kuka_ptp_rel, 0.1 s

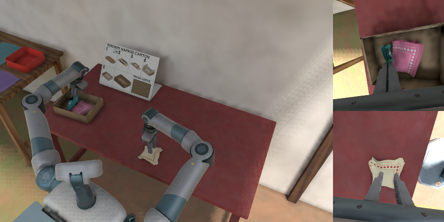R joints 101 5 -95 89 -80 87 -17, 572 83 867, 0 -1 -100, -99 -17 0, 30. L joints 111 63 -111 65 79 -96 12, 608 726 906, -7 35 -93, 21 -91 -36, 2. Torso joints 547. Base. Camera -229 -520 2158, 60 38 -70, 56 -83 2

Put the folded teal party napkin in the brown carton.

L: PTP_REL {A1 -0.37, A2 -0.32, A3 -0.39, A4 1.39, A5 -1.04, A6 -0.11, A7 1.72}
L: GRIP(0.0)
